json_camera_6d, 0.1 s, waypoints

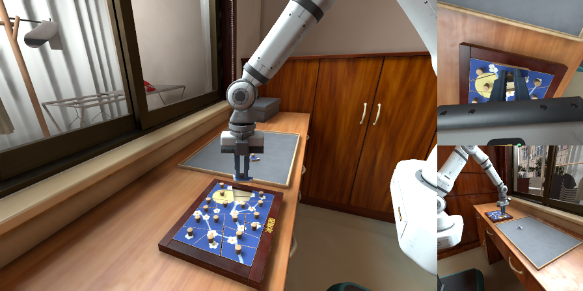R 66 80 594, 4 93 37, 99 1 -11, 11. Camera 369, -3 -93 -37
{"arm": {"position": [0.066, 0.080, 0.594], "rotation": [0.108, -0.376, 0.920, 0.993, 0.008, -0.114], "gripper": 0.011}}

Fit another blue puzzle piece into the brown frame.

{"arm": {"position": [0.064, 0.101, 0.588], "rotation": [0.132, -0.369, 0.920, 0.991, 0.017, -0.135], "gripper": 0.001}}
